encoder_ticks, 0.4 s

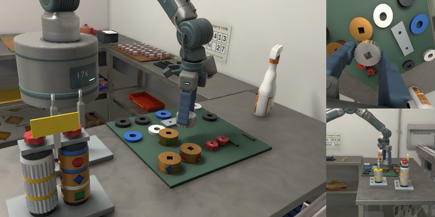R joints 9 59 71 7 53 -29, 704 -78 93, -2 10 -99, -28 95 10, 60. Torso joints 249. Camera 1083 -843 477, -48 78 -41, 83 55 7
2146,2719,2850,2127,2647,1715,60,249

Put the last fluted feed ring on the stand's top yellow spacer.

2228,2616,2952,2112,2662,1585,44,249
